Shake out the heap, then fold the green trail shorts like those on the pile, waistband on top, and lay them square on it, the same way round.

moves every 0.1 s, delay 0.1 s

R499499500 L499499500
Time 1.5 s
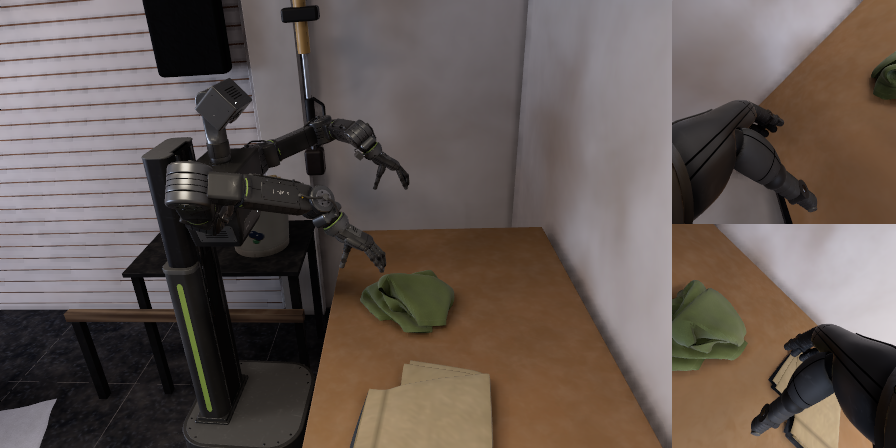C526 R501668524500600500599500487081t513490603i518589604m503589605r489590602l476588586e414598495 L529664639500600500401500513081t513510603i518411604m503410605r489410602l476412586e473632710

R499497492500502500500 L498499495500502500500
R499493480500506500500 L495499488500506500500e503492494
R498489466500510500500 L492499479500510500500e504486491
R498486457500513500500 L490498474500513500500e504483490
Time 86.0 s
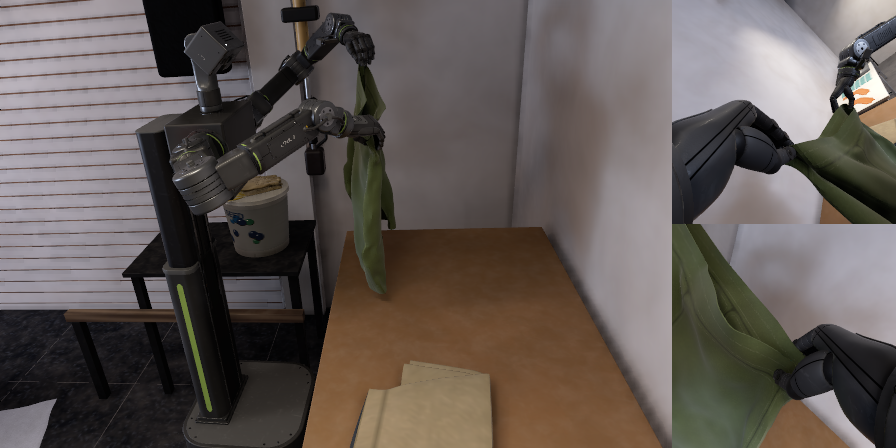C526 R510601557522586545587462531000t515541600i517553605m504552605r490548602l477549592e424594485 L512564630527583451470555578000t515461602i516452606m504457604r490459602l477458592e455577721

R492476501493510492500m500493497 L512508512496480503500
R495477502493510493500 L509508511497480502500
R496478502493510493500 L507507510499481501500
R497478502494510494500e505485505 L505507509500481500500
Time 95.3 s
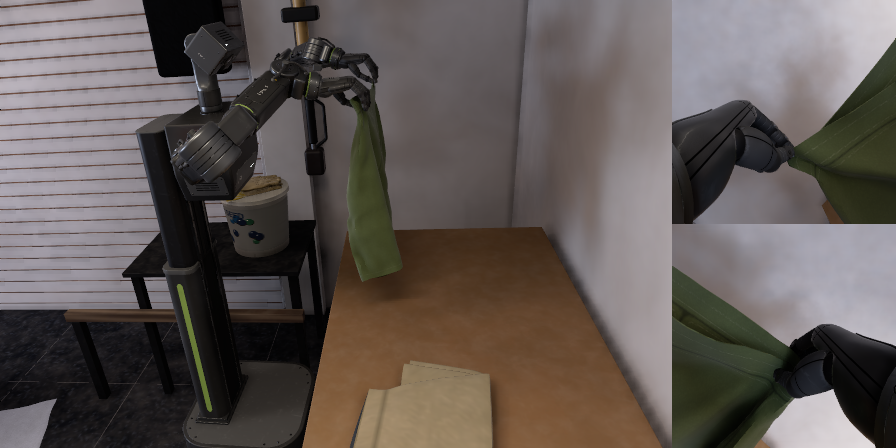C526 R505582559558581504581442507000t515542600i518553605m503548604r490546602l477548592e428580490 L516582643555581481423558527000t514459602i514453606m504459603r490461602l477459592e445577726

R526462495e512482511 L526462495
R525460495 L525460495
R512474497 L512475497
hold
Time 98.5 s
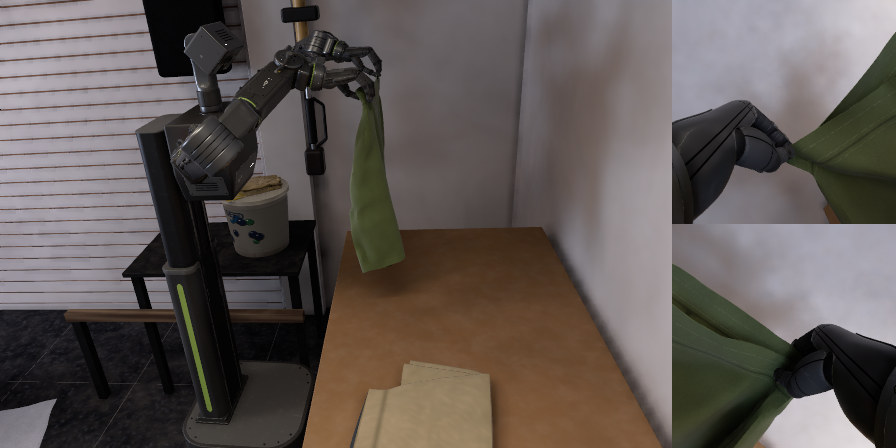C526 R510574559557582504582442507000t515542600i518553605m503548604r490546602l477548592e431577492 L521575642554582481423557527000t514459602i514453606m504459603r490461602l477459592e448572723

hold
hold
hold
hold
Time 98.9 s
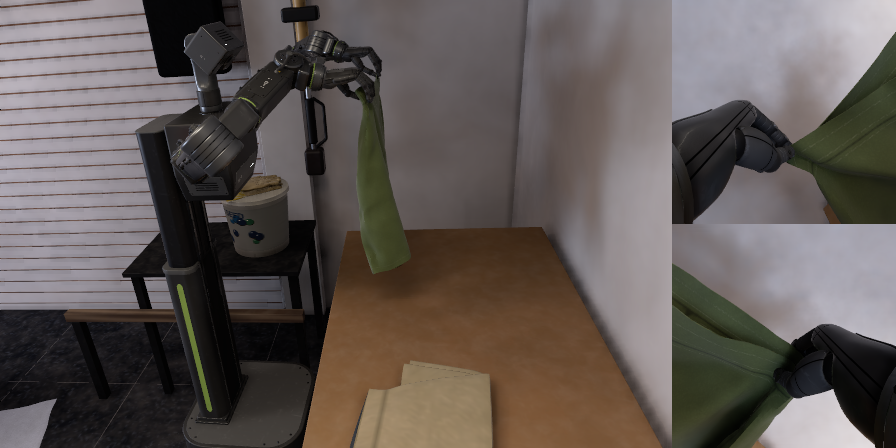C526 R510574559557582504582442507000t515542600i518553605m503548604r490546602l477548592e431577492 L521575642554582481423557527000t514459602i514453606m504459603r490461602l477459592e448572723

hold
hold
hold
hold
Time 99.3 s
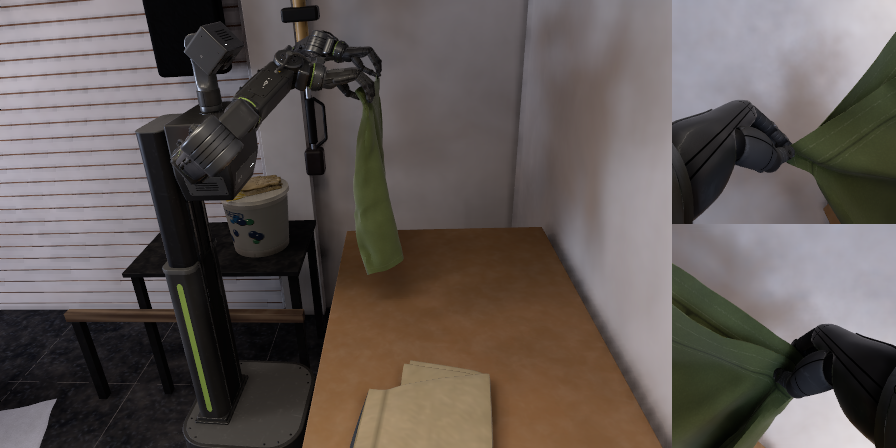C526 R510574559557582504582442507000t515542600i518553605m503548604r490546602l477548592e431577492 L521575642554582481423557527000t514459602i514453606m504459603r490461602l477459592e448572723

hold
hold
hold
hold
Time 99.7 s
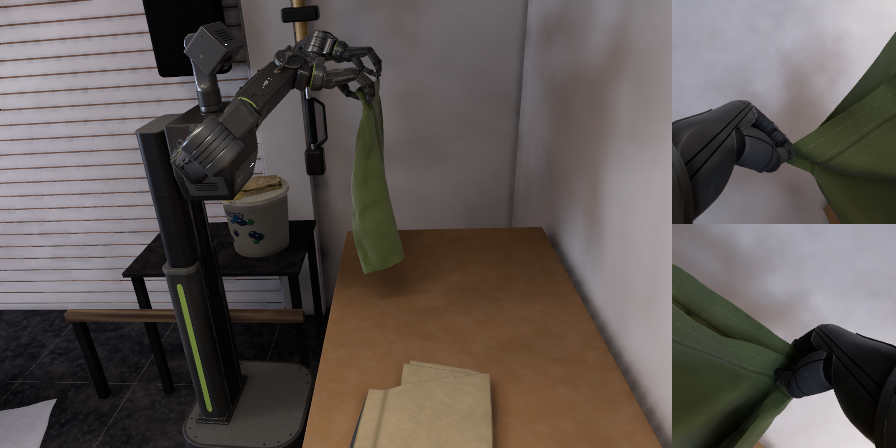C526 R510574559557582504582442507000t515542600i518553605m503548604r490546602l477548592e431577492 L521575642554582481423557527000t514459602i514453606m504459603r490461602l477459592e448572723

hold
hold
hold
hold
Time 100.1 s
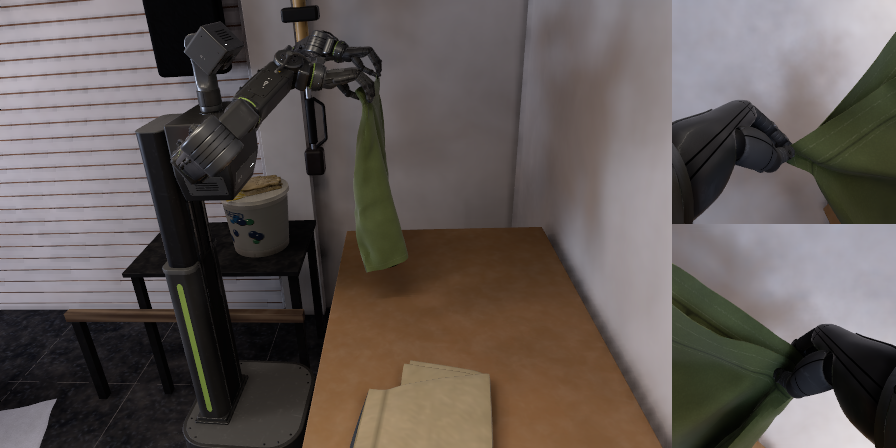C526 R510574559557582504582442507000t515542600i518553605m503548604r490546602l477548592e431577492 L521575642554582481423557527000t514459602i514453606m504459603r490461602l477459592e448572723

hold
hold
hold
hold
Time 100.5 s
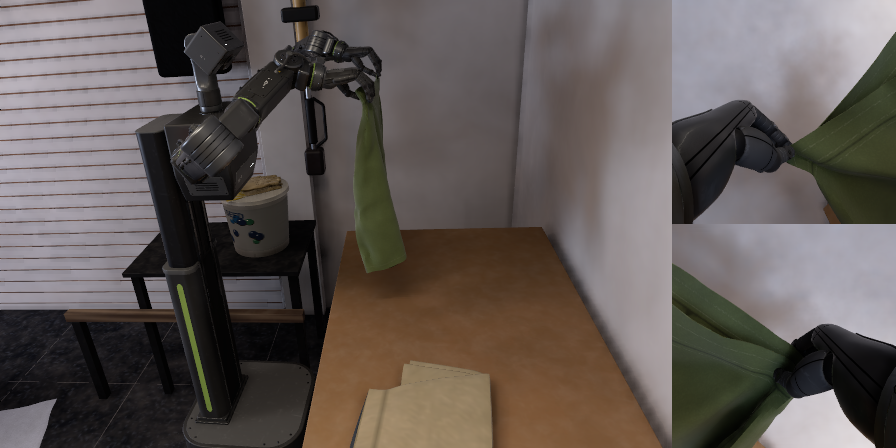C526 R510574559557582504582442507000t515542600i518553605m503548604r490546602l477548592e431577492 L521575642554582481423557527000t514459602i514453606m504459603r490461602l477459592e448572723

hold
hold
hold
hold
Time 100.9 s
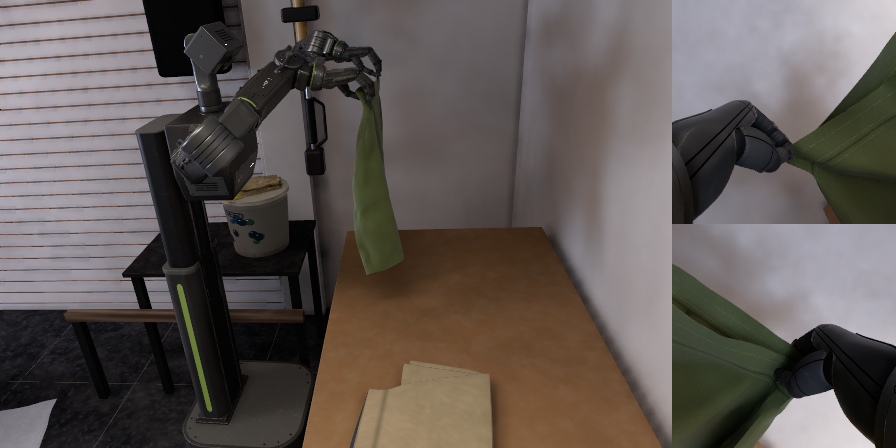C526 R510574559557582504582442507000t515542600i518553605m503548604r490546602l477548592e431577492 L521575642554582481423557527000t514459602i514453606m504459603r490461602l477459592e448572723

hold
B492497500
B478491500
B464485500
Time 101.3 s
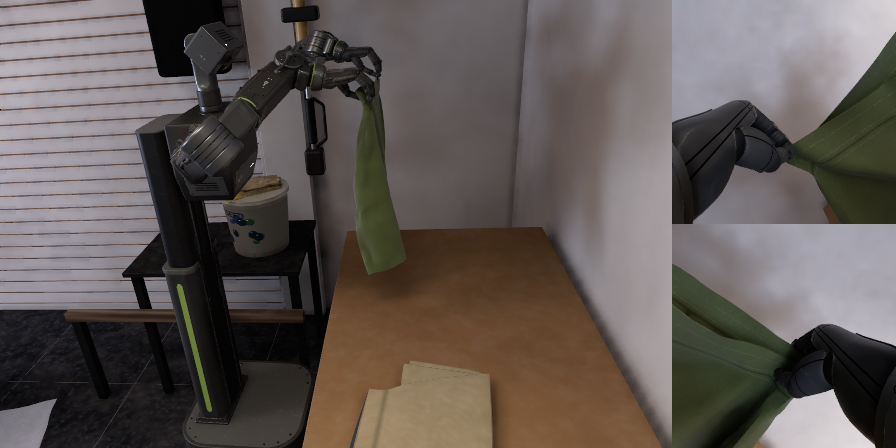C526 R510575559557582504582443507000t515542600i518553605m503548604r490546602l477548592e430577492 L521575642554582481423557527000t514459602i514453606m504459603r490461602l477459592e447572723

B455482500
B453481500
B459484500
B472489500
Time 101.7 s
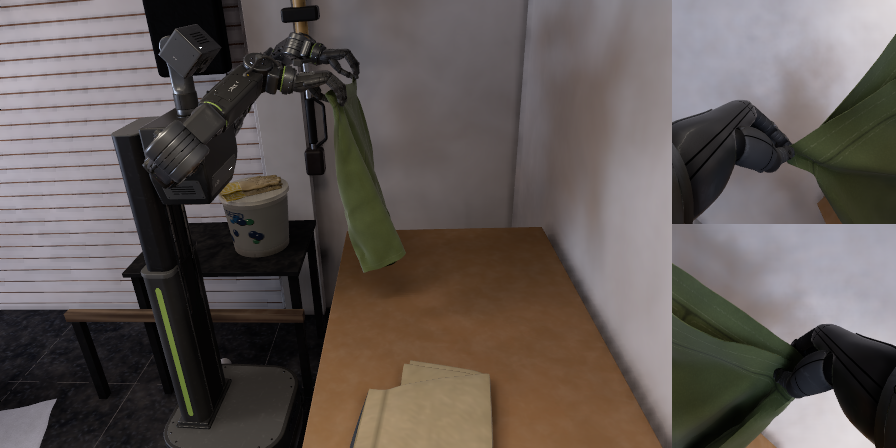C526 R490574554558581504581442507000t515542600i518553605m503548604r490546602l477548592e412577487 L501574637555582481423558527000t514459602i514453606m504459603r490461602l477459592e429573718

B488495500
hold
hold
hold
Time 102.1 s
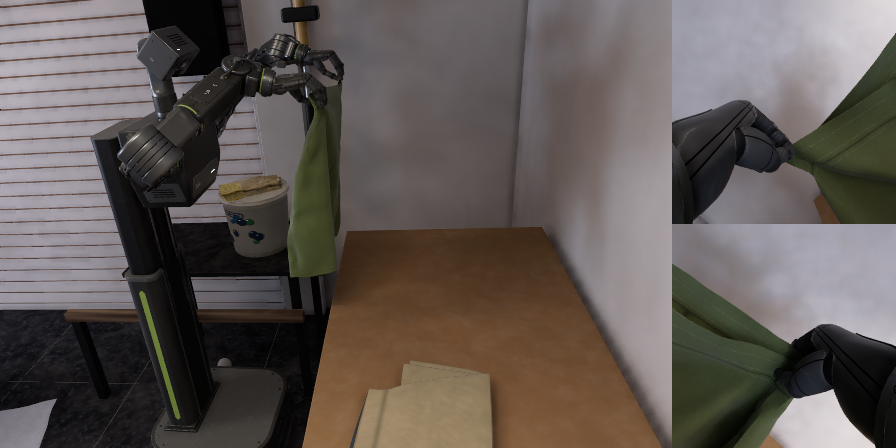C526 R483574552558582504581442507000t515542600i518553605m503548604r490546602l477548592e405577486 L494574635554582481423558527000t514459602i514453606m504459603r490461602l477459592e422572716

L493496500
hold
hold
hold
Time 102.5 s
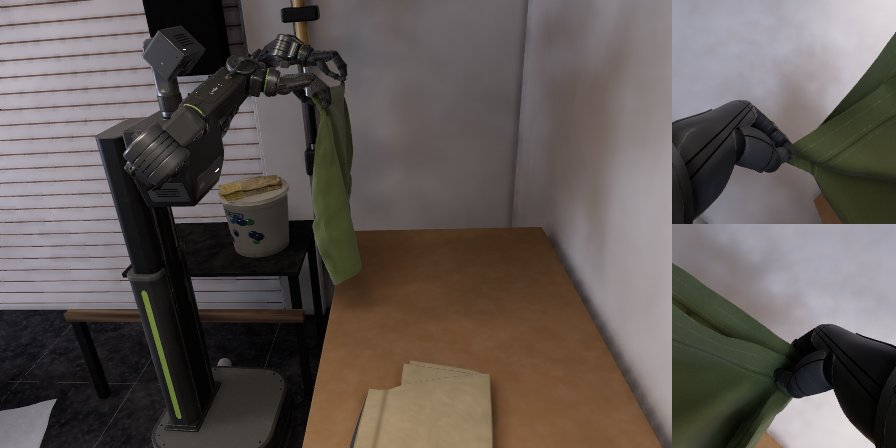C526 R484574552558582504581442507000t515542600i518553605m503548604r490546602l477548592e405577485 L495574635554582481423558527000t514459602i514453606m504459603r490461602l477459592e421572716

hold
hold
hold
hold
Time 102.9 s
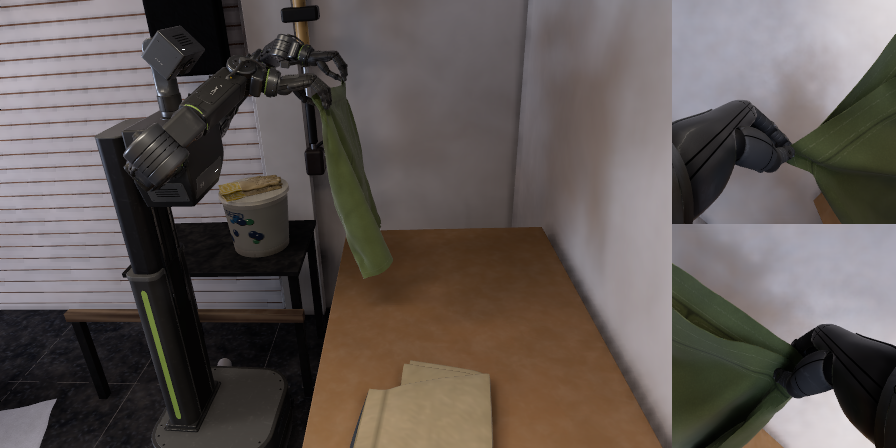C526 R485575552557582504582443507000t515542600i518553605m503548604r490546602l477548592e405577485 L496575635554582481423557527000t514459602i514453606m504459603r490461602l477459592e422572716

R497499500
hold
hold
hold
